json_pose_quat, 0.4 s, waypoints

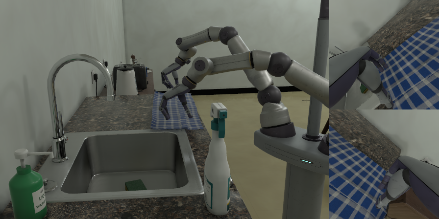R 220 -766 964, 3 -1 -100, 87 -49 3, 26, tips 6 -5 137, 21 32 126, 5 43 132, -12 53 134. L 524 -323 962, 0 -4 -100, -75 66 -3, 80, tips 4 23 130, 25 -75 139, 5 -72 138, -14 -74 135. Camera 1336 766 1387, -55 -78 -28, -81 58 -3
{"right": {"position": [0.220, -0.766, 0.964], "rotation": [0.011, 0.863, 0.506, 0.012], "gripper": 0.026, "thumb": [0.006, -0.005, 0.137], "index": [0.021, 0.032, 0.126], "middle": [0.005, 0.043, 0.132], "ring": [-0.012, 0.053, 0.134]}, "left": {"position": [0.524, -0.323, 0.962], "rotation": [0.007, 0.410, -0.912, 0.020], "gripper": 0.080, "thumb": [0.004, 0.023, 0.130], "index": [0.025, -0.075, 0.139], "middle": [0.005, -0.072, 0.138], "ring": [-0.014, -0.074, 0.135]}}

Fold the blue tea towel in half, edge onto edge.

{"right": {"thumb": [0.006, -0.005, 0.136], "middle": [0.005, 0.043, 0.131], "ring": [-0.011, 0.053, 0.134]}, "left": {"gripper": 0.106, "thumb": [0.003, 0.031, 0.126], "index": [0.028, -0.103, 0.139], "middle": [0.005, -0.100, 0.142], "ring": [-0.016, -0.101, 0.137]}}
